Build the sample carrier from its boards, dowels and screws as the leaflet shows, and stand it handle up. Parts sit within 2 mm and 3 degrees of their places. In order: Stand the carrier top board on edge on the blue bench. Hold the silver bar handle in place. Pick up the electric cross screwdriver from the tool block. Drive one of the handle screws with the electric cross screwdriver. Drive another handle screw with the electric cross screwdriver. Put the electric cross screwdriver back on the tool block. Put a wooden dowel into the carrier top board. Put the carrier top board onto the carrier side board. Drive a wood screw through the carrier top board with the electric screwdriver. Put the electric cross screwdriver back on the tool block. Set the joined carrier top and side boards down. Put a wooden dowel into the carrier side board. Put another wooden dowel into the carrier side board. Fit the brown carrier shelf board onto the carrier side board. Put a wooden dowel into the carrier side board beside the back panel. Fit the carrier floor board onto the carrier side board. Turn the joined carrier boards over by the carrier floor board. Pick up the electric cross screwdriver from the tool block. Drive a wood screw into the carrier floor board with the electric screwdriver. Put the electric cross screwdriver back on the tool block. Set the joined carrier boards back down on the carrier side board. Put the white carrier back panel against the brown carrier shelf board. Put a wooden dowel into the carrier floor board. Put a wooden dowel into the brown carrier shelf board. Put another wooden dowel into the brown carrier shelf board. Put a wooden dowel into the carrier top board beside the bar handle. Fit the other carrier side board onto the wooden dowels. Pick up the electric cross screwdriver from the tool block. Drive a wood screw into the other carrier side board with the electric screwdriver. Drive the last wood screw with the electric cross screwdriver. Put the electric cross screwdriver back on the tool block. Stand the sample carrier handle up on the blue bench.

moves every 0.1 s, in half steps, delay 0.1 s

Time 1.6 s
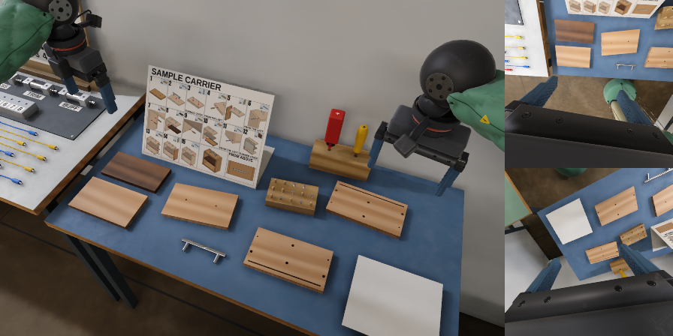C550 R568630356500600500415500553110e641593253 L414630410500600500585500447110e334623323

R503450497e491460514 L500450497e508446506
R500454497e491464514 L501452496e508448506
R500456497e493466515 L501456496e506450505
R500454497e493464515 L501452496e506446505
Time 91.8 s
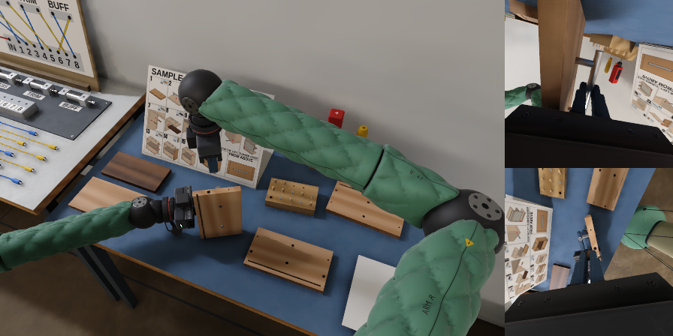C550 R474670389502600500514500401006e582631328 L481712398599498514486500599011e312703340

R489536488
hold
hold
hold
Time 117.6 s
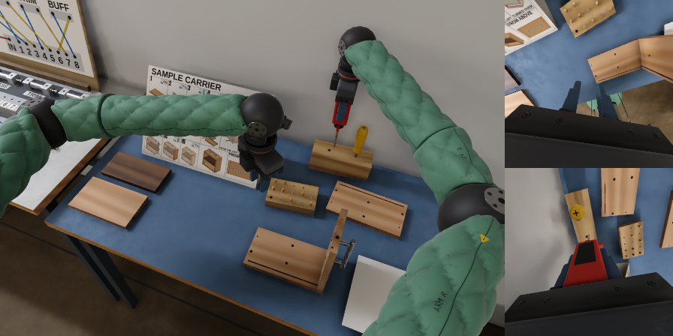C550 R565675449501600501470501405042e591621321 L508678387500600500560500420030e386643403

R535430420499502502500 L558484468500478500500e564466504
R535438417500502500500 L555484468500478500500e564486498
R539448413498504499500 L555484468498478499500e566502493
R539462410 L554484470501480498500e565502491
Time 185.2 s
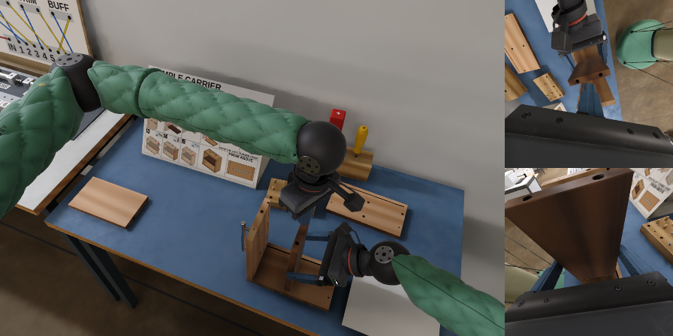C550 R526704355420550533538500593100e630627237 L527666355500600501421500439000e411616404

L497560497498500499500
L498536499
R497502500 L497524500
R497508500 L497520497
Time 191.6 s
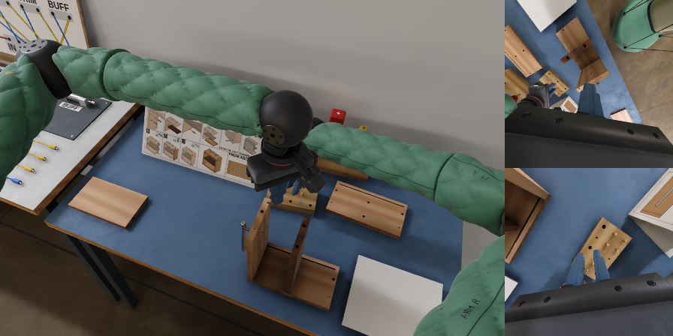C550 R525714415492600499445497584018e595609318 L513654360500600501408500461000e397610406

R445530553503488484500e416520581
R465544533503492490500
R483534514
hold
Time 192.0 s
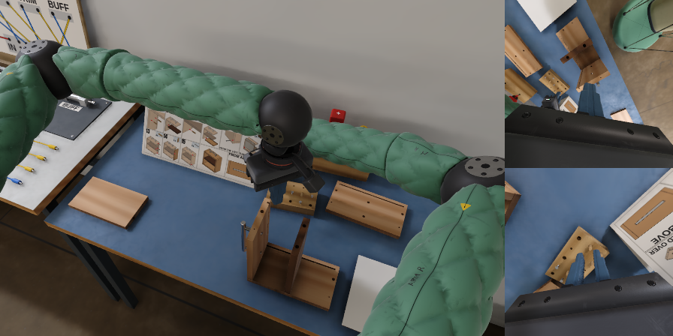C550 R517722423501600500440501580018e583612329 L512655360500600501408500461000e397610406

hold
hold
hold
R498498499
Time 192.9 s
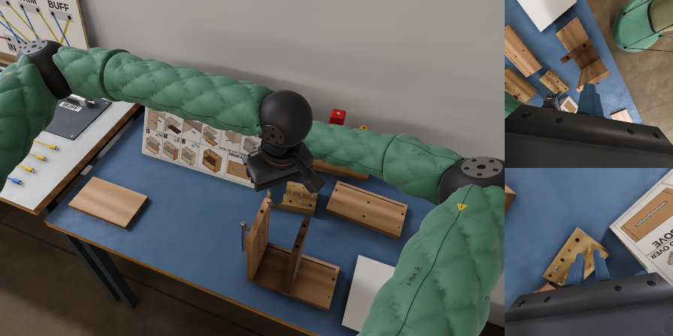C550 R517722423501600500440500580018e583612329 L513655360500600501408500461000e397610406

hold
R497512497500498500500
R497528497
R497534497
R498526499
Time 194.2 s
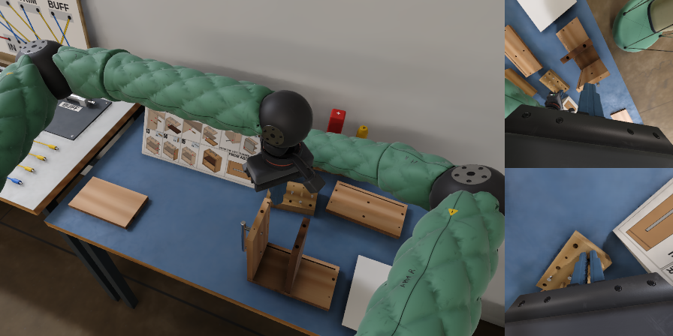C550 R516729423500600500439500579006e582617330 L513655360500600501408500461000e397610406

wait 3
R498474499
R500452497e499486502
R505440494e503474500
R514446483500500500500
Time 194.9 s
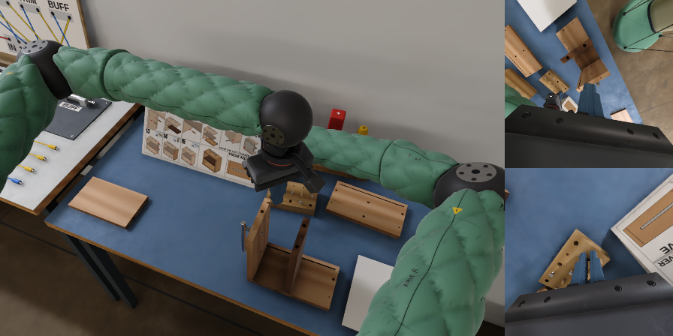C550 R517723423500600500439500579006e584612329 L513655360500600501408500461000e397611406

R541452464
R568462440e558486447
R583472426e565488434
R585472423e562488432
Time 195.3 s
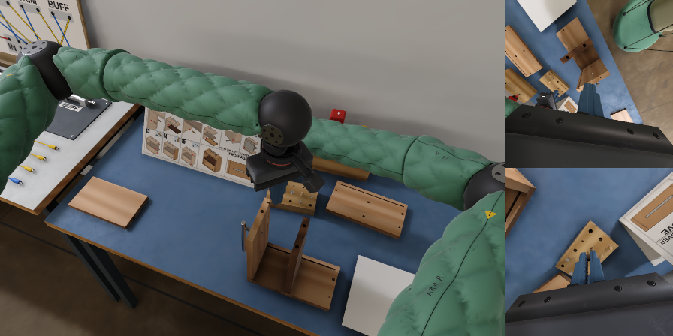C550 R527714414500600500439500579006e596605317 L512654360500600500408500461000e397609406

R584476421e560494428
R580472426e556490424
R575474422e554488420
R572480417e551496420
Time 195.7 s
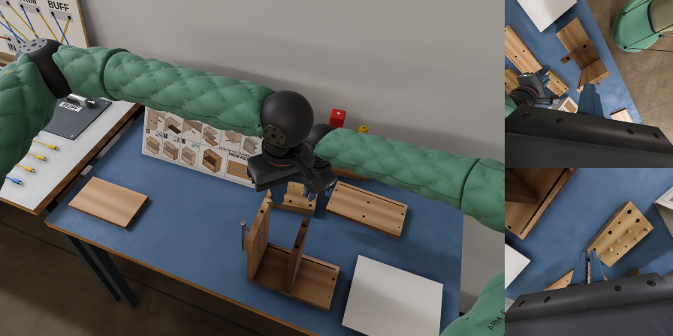C550 R544710398500600501439499579006e610602299 L513655360500600501408500461000e397611406

R569478414e548492418
R564486408e545500415
R555496403e541508414
R546498401e537506411
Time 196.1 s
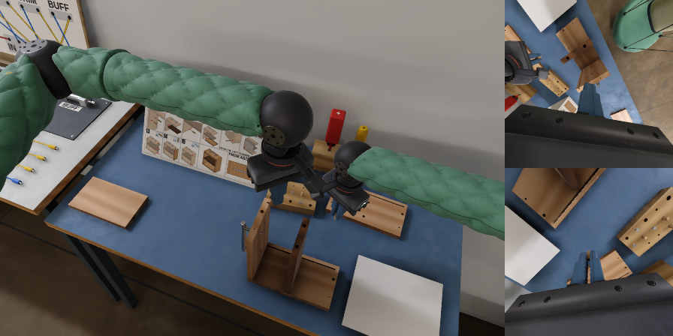C550 R559707380500600501439500579006e620599278 L513655359500600501408500461000e397610406

R522514399e529514425
R495530400e521522444
R460546417e509528479
R440558434e499532510
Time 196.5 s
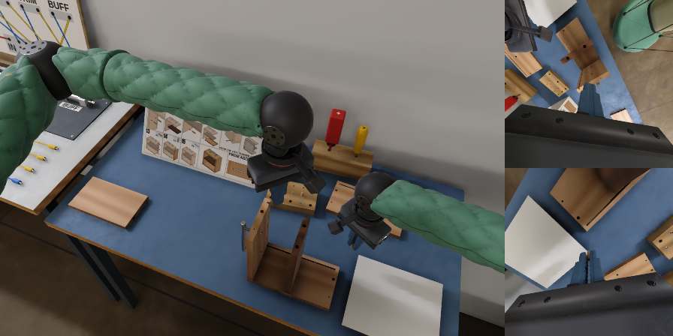C550 R562711359500600501439500579006e626602264 L513654360500600501408500461000e396610406

R445562460e493532530
R465556479
R483536489
hold
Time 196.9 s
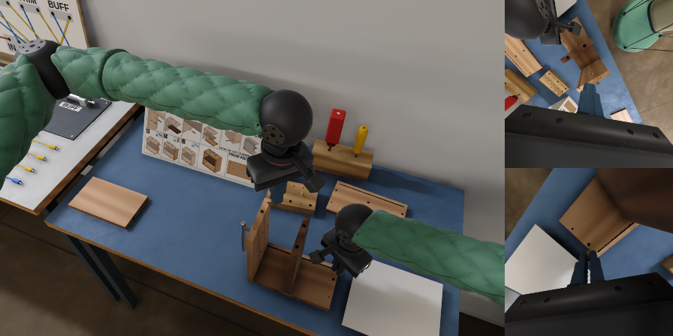C550 R553723352500600500439500579006e625607268 L513654360500600501408500461000e397610406

hold
hold
R497496500500498500500
hold
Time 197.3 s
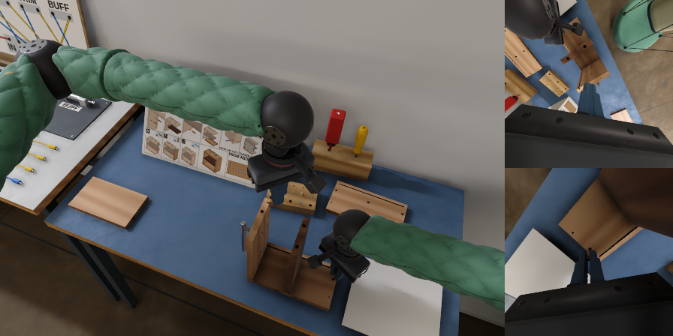C550 R553724351500600500439500579006e625608267 L513654359500600501408500461000e397610406

R499504502
R499516504
R501522506500498500500
R500516503
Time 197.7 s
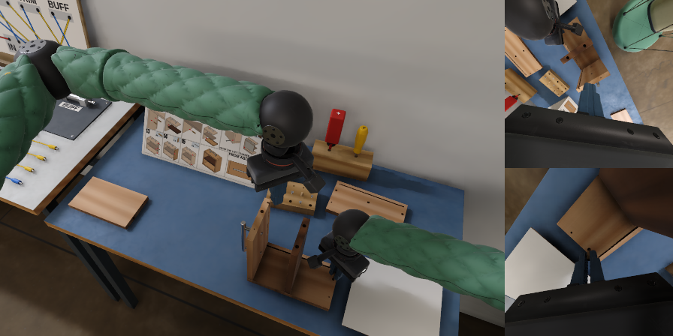C550 R553727352500600500438500578006e624609269 L513655360500600501408500461000e397610406

R497510500
R497508497
R497508497
hold
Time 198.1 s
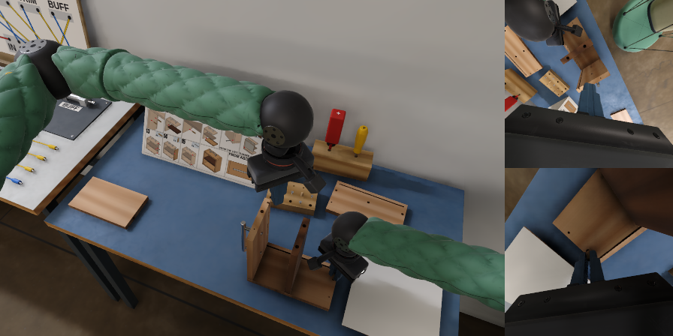C550 R553729353500600500437500578006e624610269 L513654360500600501408500461000e397610406

hold
R497500497
R497494497
R497492497e495498509
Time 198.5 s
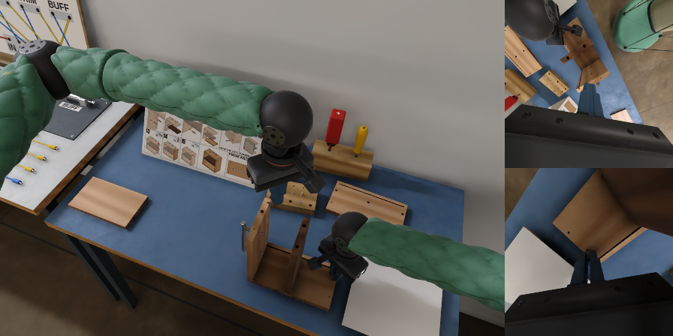C550 R553729353500600500437500578006e624610269 L513655360500600501408500461000e397610406

Re497498510
hold
hold
hold
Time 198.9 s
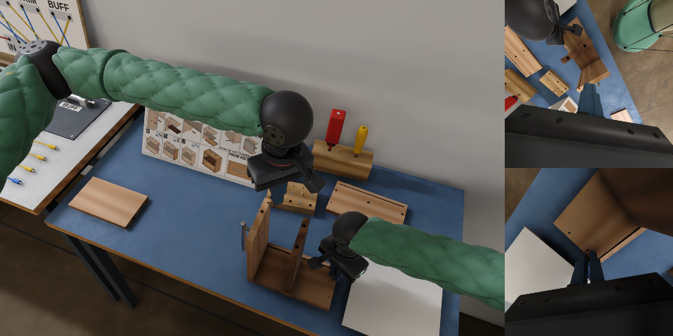C550 R553728353500600500437500578006e624609269 L513654360500600501408500461000e397610406

hold
R498500499
R498504499
R498506499
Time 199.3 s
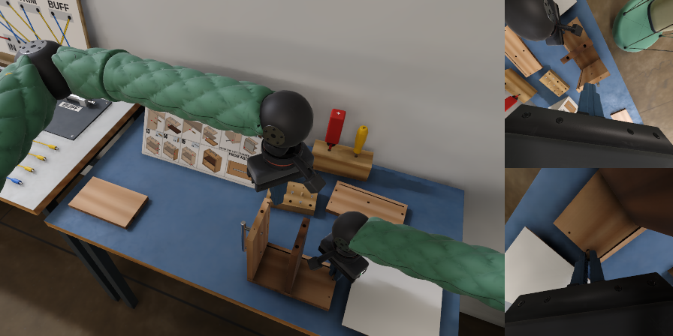C550 R553729353500600500437500578006e624610269 L513655360500600501408500461000e397610406

R497508497
hold
hold
hold
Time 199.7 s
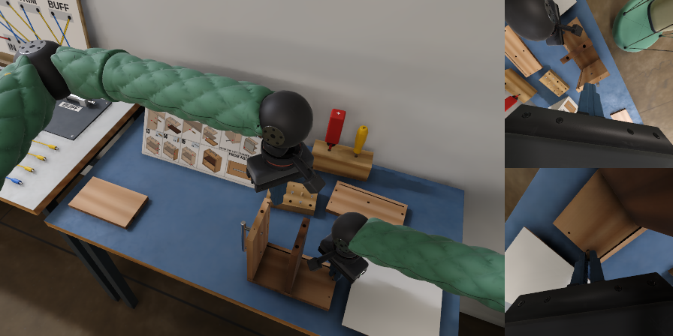C550 R553729353500600501437500578006e624610269 L513654359500600501408500461000e397610406

R498500499
R497494497
R497492497
R497492497
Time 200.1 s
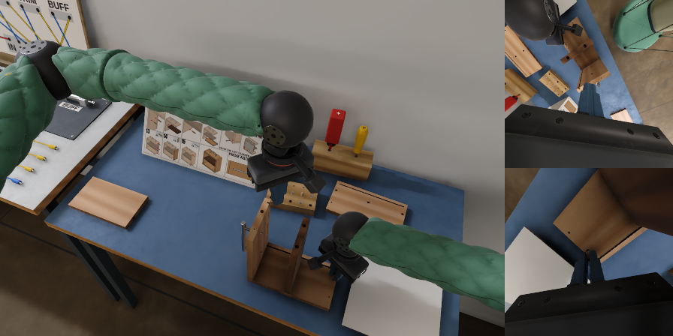C550 R553729353500600500437500578006e624610269 L513655360500600500408500461000e397611406

hold
hold
hold
hold
R497500497
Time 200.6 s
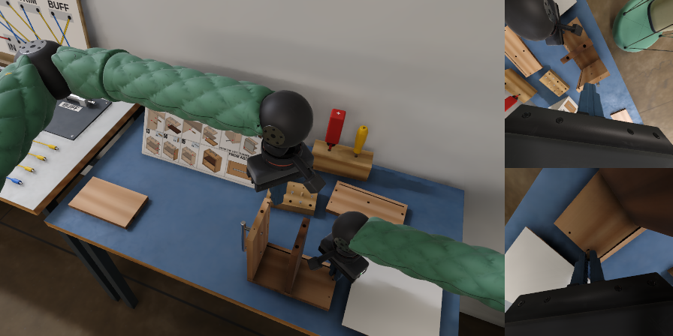C550 R553728353500600500437500578006e624610269 L513654360500600501408500461000e397610406

R497504497
R497508497
R497508497
hold
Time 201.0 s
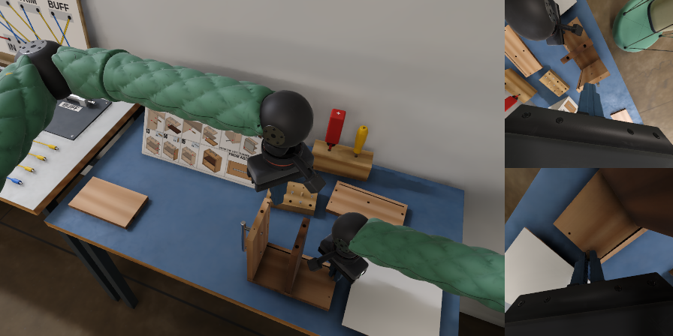C550 R553730352500600500437500578006e624611269 L513655360500600501408500461000e397610406

hold
R498508499
R498514499
R498518499
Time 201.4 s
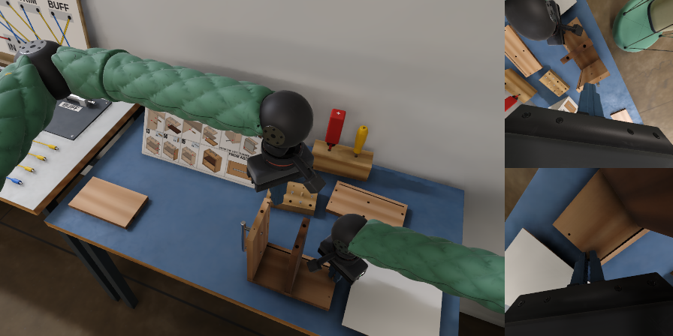C550 R553731352500600500437500578006e624611269 L513654360500600501408500461000e397610406

R498518499e495522512
R498518499e498526506
Re498522506
hold
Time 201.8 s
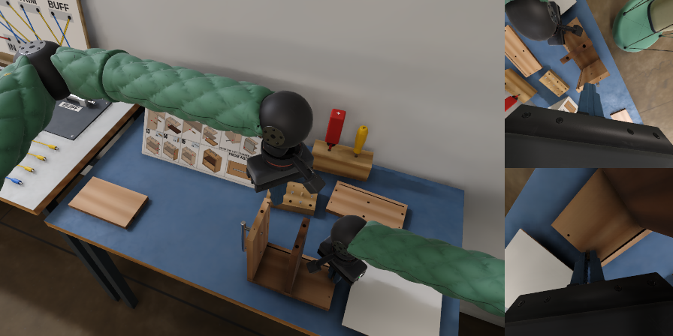C550 R553732352500600500438500578006e624613269 L513654360500600501408500461000e397610406

R498512499
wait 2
R498504499
R498498499500500500510
hold
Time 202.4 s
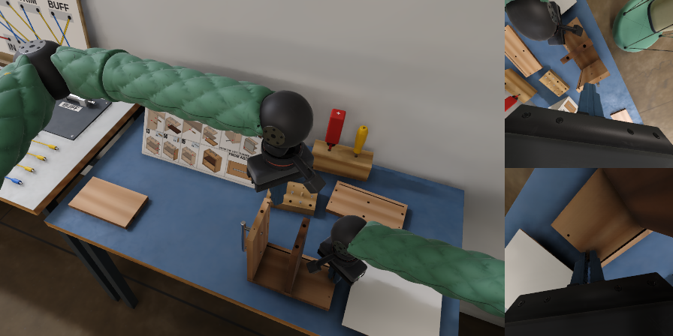C550 R553732352500600500438500578006e624614269 L513655360500600501408500461000e397610406

hold
hold
hold
hold
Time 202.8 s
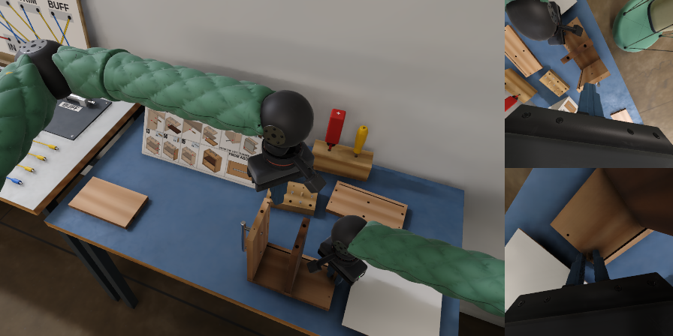C550 R553732353500600500438500578016e624614269 L513655360500600501408500461000e397610406

hold
hold
R497470500
R497440500e504476495
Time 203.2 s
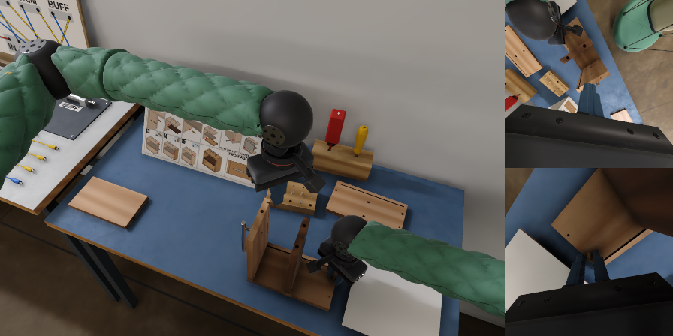C550 R553732352500600500438500578016e624614269 L513654360500600501408500461000e397610406

R498420499e505464488 Le504506501
R498418496e503468487
R497404497e504462483
R496394499e504462480
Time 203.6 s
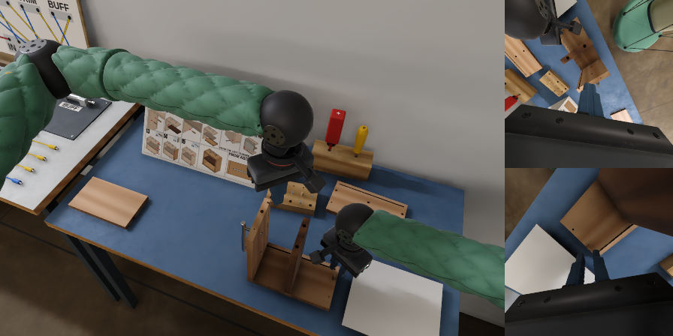C550 R553718352500600500437500578016e626607265 L513654360500600501408500461000e397610406

R497384500e501454483
R496384499e501456483
R497384500e501456483
R497386497e500460482
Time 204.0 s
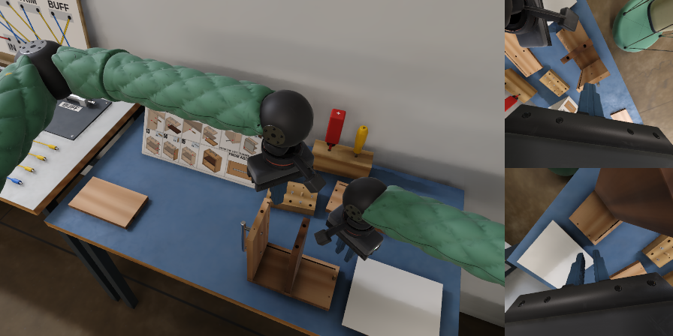C550 R553693352500600500437499578016e627595257 L513654360500600501408500461000e397610406

R497386497e497462487
R496392499e496466492
R497428500
hold
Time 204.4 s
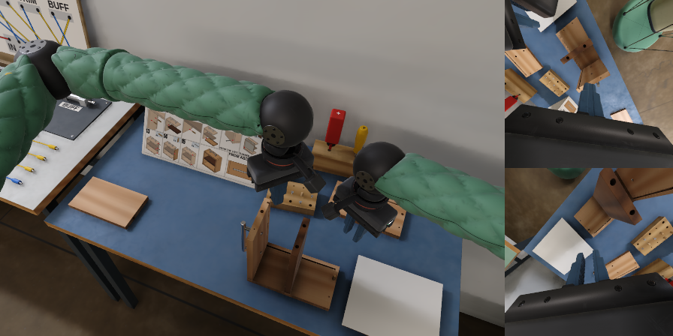C550 R553670352500600500437500578016e626587253 L513654360500600501408500461000e397610406

hold
hold
B499500500
B493503500
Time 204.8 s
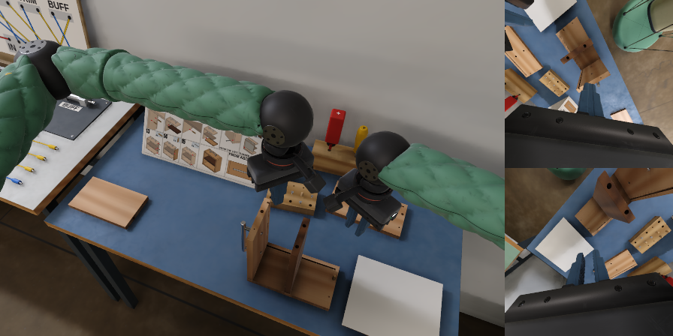C550 R553670352500600500438500578016e626587253 L513655360500600501408500461000e397610406

B482509500
B469516499
B458521500
B449525501
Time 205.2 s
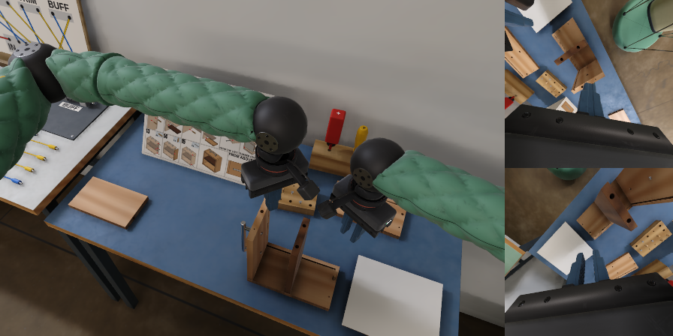C550 R547670346499600500438500578016e616587244 L507655353499600500408499461000e386610398

B445527501
B443528500
B447527499
B453524498
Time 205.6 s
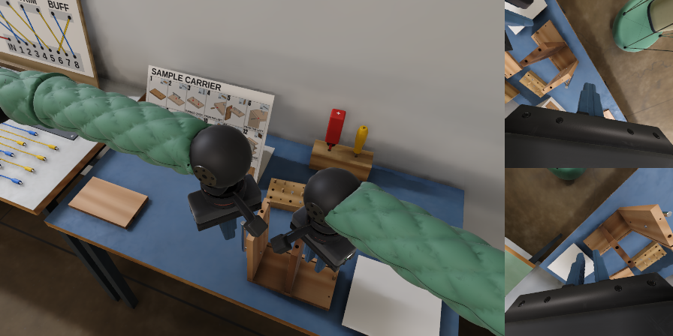C550 R525668328500600500438500578016e598587228 L485654335500600501408501461000e368610381

B462520498
B475513499
B488507500
hold
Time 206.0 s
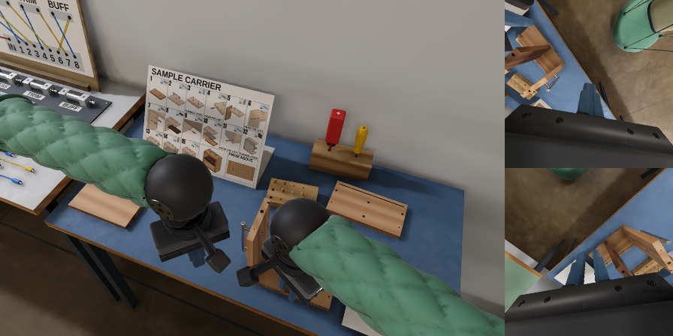C550 R516669318500600500438500578016e588588219 L475654326500600501408500461000e359611373

hold
hold
hold
hold
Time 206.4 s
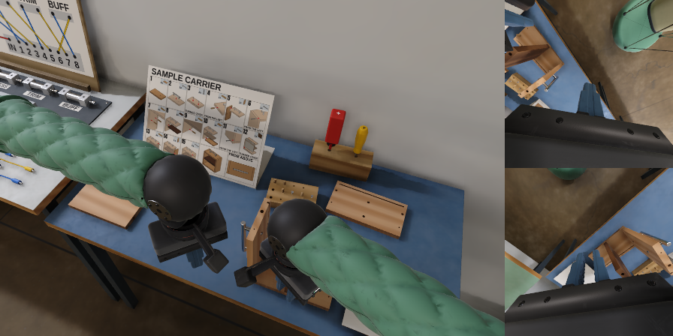C550 R516671319500600500438500578016e588588219 L476655327499600500408500461000e359611373

hold
hold
hold
hold
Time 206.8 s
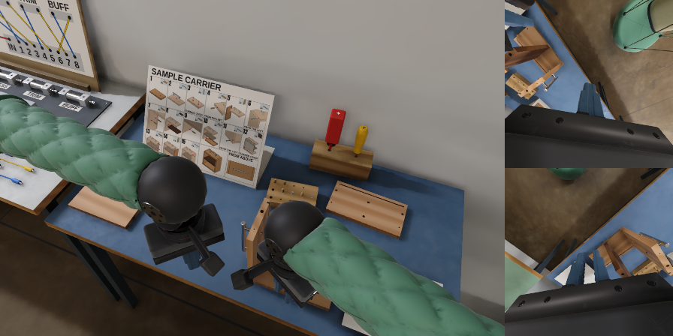C550 R515669318500600500438500578016e588588219 L475654326500600501408500461000e359610373

hold
R469510521501484496484 L465514526503494497500
R443522544502468488500 L434532554506488492500
R424530559502460486500e463490623 L416542573508484491500
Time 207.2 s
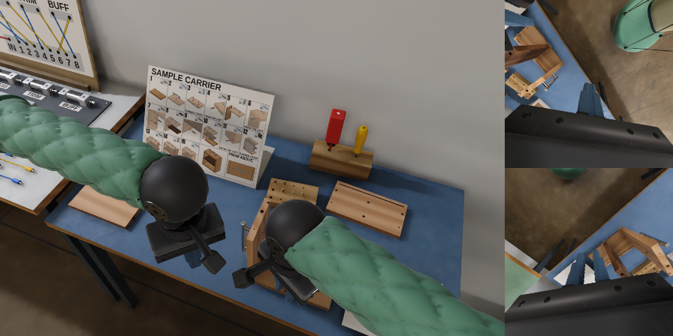C550 R512672321501600500432501574016e586587228 L471657329501600502409501459000e349613374

R425532562502458486500 L416544573508484491500
R433532559502460488500 L422542568508486494500
R437532554502460488500 L425540565508486494500e402522489
R437530554503460487500 L427540562508486494500e403522485
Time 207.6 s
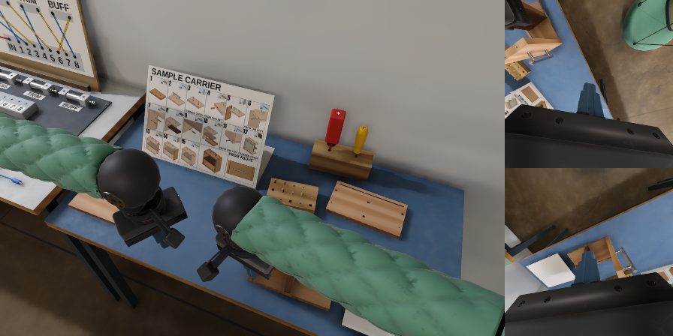C550 R498679334511599503414508551000e577586250 L454666345506600508414509450000e328618373

R434530557503458487500 L425540565509484492500e399522481
R430532559503458487500 L421542570509484492500
R430530559502460488500e439512595 L420542571506484492500
R429530560502460488500e431508596 L420540571506484492500
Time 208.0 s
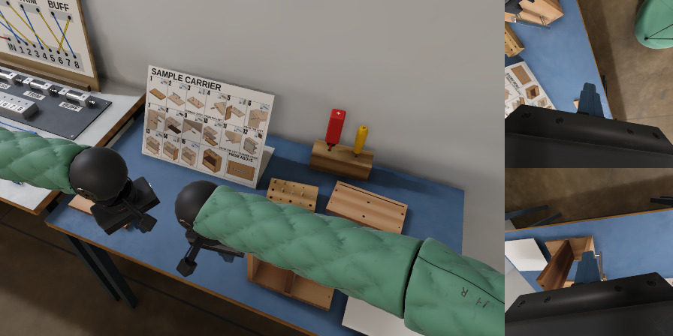C550 R484686346518598509404516524000e565586271 L439675359511598514421517441000e306622368

R433530559503460487500e431514589 L422540568509486492500
R434530557505460488500e431520583 L422542565509486492500
R435528556503460490500e430518577 L426538563508486494500
R434532557502460488500e426518576 L428540565508484494500
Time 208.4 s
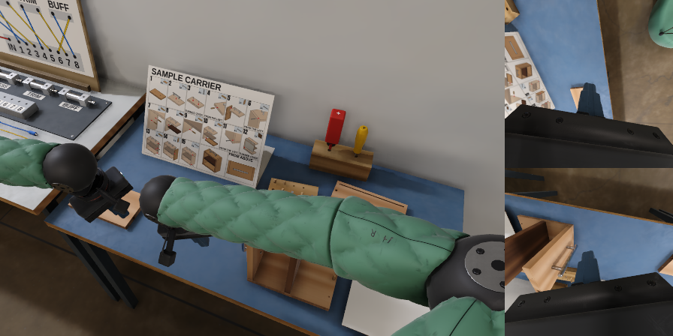C550 R470693360523596516403524496000e551587288 L422685374514597520429525434000e287625360

R434532557503460487500 L428540565508484494500
R434530557503460487500 L426540566508484494500
R434528557503460490500 L425538568509486492500
R433530559503460490500e422524560 L425538568509486492500
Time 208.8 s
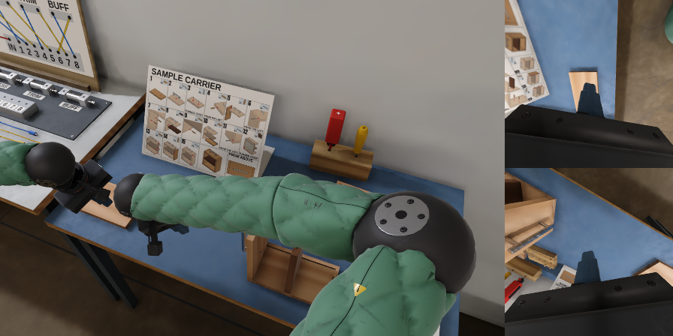C550 R456700372526593524411533468000e536591301 L407694388516595527438531428000e272628351

R434530557502460488500 L425540565509484492500
R434528557503460487500 L425540565506484492500e460508470
R434530557505460488500 L424540567506484492500e462504471
R433530559503458490500 L424538569509486492500
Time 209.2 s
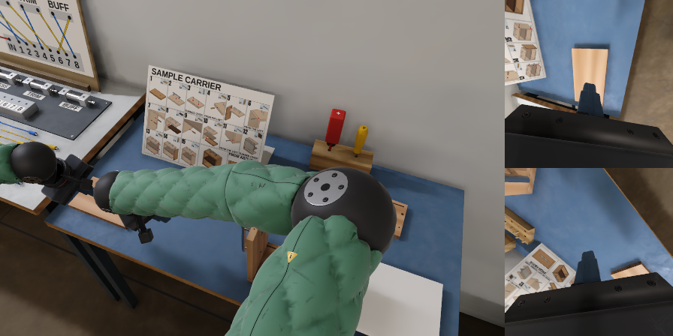C550 R442707385526591533427541445000e520594311 L391703403518592534448538424000e262629344

R431530557502458488500e420536543 L425540568509486492500
R433530556502460488500e417534540 L426538566508484494500
R433530556505460488500e417536537 L425538565508484494500
R438538552503464490500e425542531 L427544562508486494500
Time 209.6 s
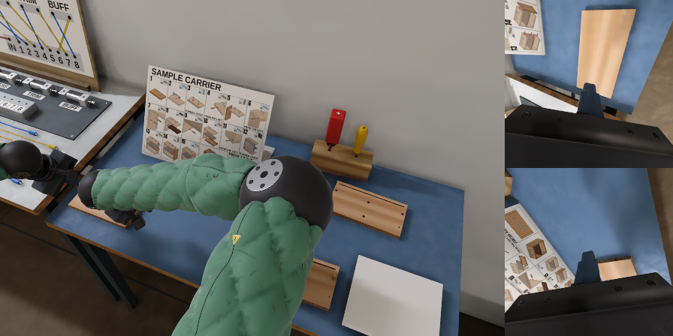C550 R427714397523588541450547427000e505599319 L375712418519589541459545421000e255631338

R449544543502470491500e430550528 L438550555508488494500
R471556525502480494500e451556519 L461562535505492497500
R489558509e466558513 L482566516504496498500
R501538498 L497544500
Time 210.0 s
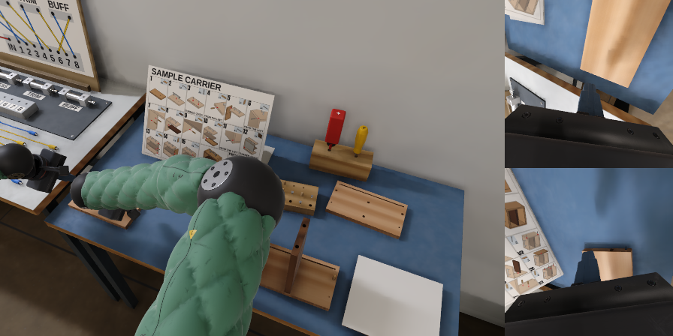C550 R418725405520587546467550420000e495607322 L364724428519587546466550420000e254634336

R503510497 L500512497
hold
hold
hold
